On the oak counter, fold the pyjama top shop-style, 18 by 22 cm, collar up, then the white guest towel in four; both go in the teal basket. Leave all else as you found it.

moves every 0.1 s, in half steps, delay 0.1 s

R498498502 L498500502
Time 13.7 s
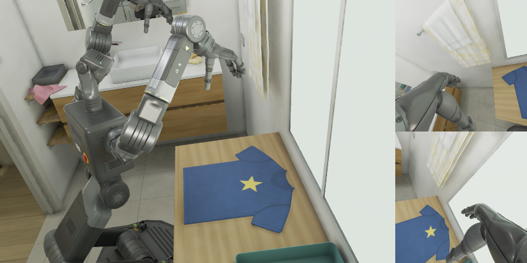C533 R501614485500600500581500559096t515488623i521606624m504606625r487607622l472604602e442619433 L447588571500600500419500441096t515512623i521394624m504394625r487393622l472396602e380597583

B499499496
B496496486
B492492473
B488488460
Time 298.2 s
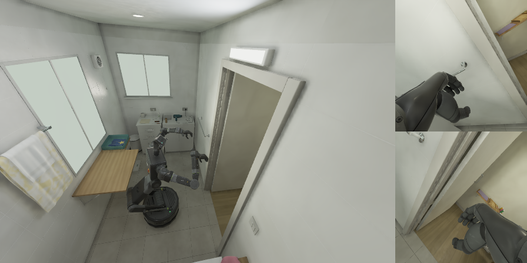C533 R532789543515598509585483549039t515520624i521574625m504574625r487574622l472576609e509792462 L484770632530594517419535453040t515481624i521426626m504426626r487426622l472423609e390765652

B495515569
B495514564
B496513558
B496512553
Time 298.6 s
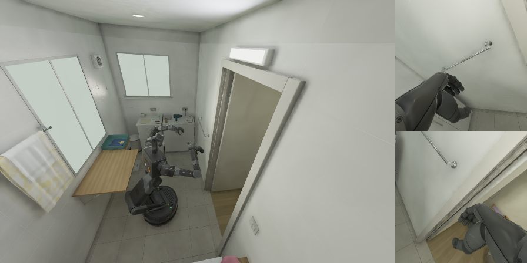C533 R519789576513598512573483566039t515520624i521574625m504574625r487574622l472576609e512792492 L453770653526594523430535437040t515481624i521426626m504426626r487426622l472423609e356765653

B497511549
B497510543
B497508536
B498506529
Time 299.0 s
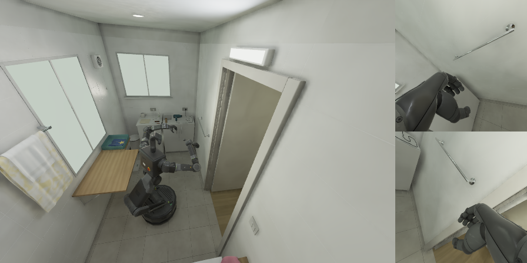C533 R505789598511598513562483576039t515520624i521574625m504574625r487574622l472576609e511792514 L428770664522594527441535427040t515481624i521426626m504426626r487426622l472423609e333765650

B499505522
B499503515
B499502508
B501501503
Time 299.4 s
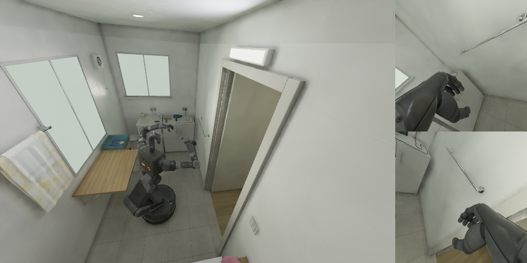C533 R497789607510598514557483580039t515520624i521574625m504574625r487574622l472576609e510792524 L416770667520594528446535423040t515481624i521426626m504426626r487426622l472423609e322765647

B505502504
B511505509
B517509514
B522511518
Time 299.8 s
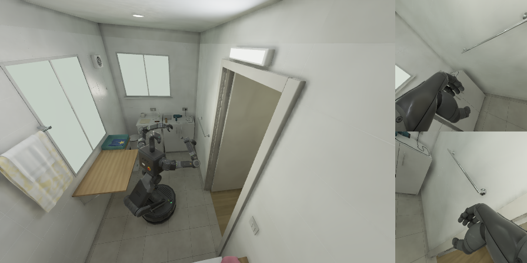C533 R496789610510598515555482581039t515520624i521574625m504574625r487574622l472576609e510792528 L414769669519594529447535423040t515481624i521426626m504426626r487426622l472423609e320765648

B527514523
B532517527
B536519532
B541521536
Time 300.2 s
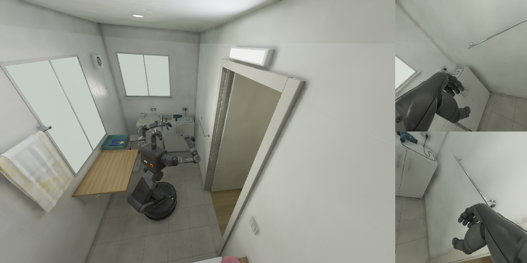C533 R492789631509598515550482585039t515520624i521574625m504574625r487574622l472576609e511792550 L407769684517594530452535419040t515481624i521426626m504426626r487426622l472423609e314765657

B546524540
B549527543
B552529546
B555530548
